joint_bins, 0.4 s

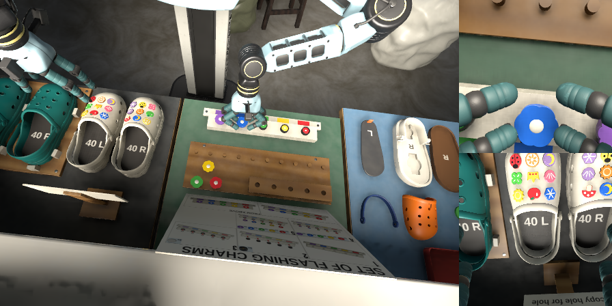R joints 106 51 -92 103 -78 98 142, 465 -211 240, 0 0 -100, 0 100 0, 112, tips 19 -66 131, 19 66 131, -19 66 131, -19 -66 131. L joints 82 67 -108 137 -132 73 -4, 385 220 38, 33 5 -94, 13 -99 -1, 25, tips 19 21 109, 19 -20 108, -19 -22 109, -19 22 108. Torso joints 635. Base. Camera 735 189 710, -36 1 -93, -15 99 6

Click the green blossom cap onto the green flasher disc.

128 128 128 128 128 128 128 255 128 128 128 128 128 128 128 128 128 128 128 128 131 127 131 128 134 131 126 76 128 128 128 128 128 128 128 128 128 128 128 128 128 128 128 128
